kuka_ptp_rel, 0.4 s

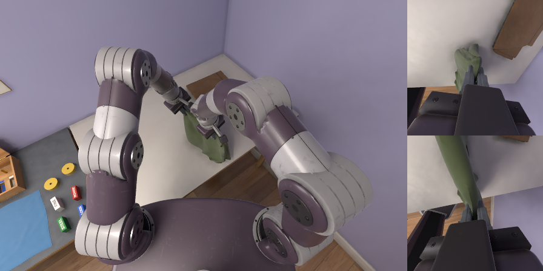R joints -29 13 56 74 -27 36 9, 440 -45 992, 18 -20 -96, 64 -71 27, 15. L joints -7 49 1 94 33 24 20, 561 81 993, 23 -25 -94, 63 -70 34, 11. Torso joints 803. Base. Head 0 58. Camera 12 1 1664, 53 0 -85, 0 -100 0

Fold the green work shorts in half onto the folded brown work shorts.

R: PTP_REL {A1 3.19, A2 1.63, A3 -5.13, A4 -2.55, A5 3.58, A6 5.49, A7 -5.15}
R: GRIP(8.8)
L: PTP_REL {A1 -0.93, A2 2.55, A3 -3.38, A4 -7.45, A5 -3.83, A6 6.65, A7 3.64}
L: GRIP(5.8)
